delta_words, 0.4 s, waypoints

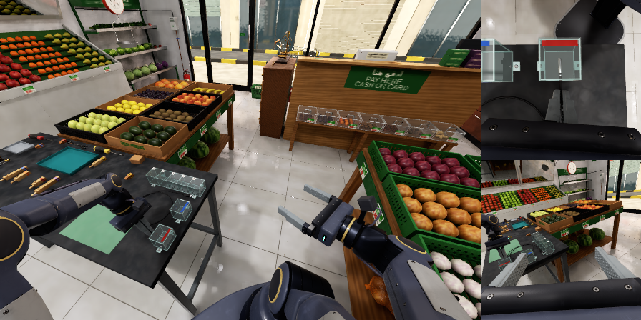R 153 384 287, -65 15 74, 76 6 65, 110. L -337 603 310, 33 93 -14, -40 0 -92, 2. Base. Camera 647, 0 65 76, 100 0 0

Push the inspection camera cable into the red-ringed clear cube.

R right 0 tipaway 0 L right 12 near 4 tipaway 0 close 2 B501500499
